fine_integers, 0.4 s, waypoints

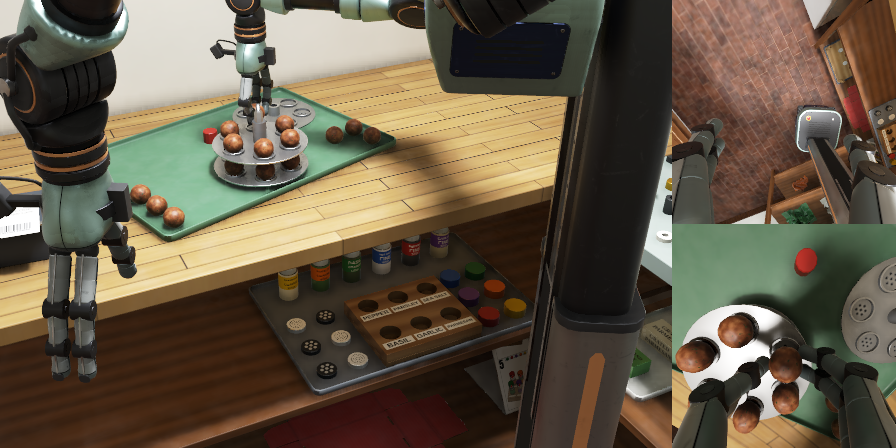R 444 -522 960, 0 0 -100, -17 -98 0, 28, tips 0 -23 145, 12 23 146, -12 22 147. L 418 365 1153, 0 0 -100, 0 -100 0, 126, tips 0 75 145, 12 -74 147, -12 -74 147. Base. Camera 143 951 1620, 8 -85 -52, -100 -9 -1
44411,-52178,96049,31290,-2732,-9,2840,0,-2282,14539,1151,2341,14616,-1152,2194,14653,41796,36536,115320,31407,-4,-20,12610,0,7515,14544,1152,-7410,14652,-1151,-7410,14652,0,0,0

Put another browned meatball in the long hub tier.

44580,-52143,94574,31295,-2730,-9,1388,0,-2233,14539,1152,2293,14616,-1152,2148,14656,41819,36627,115280,31403,-9,-5,12610,0,7515,14544,1151,-7410,14652,-1152,-7409,14652,-16,-33,2
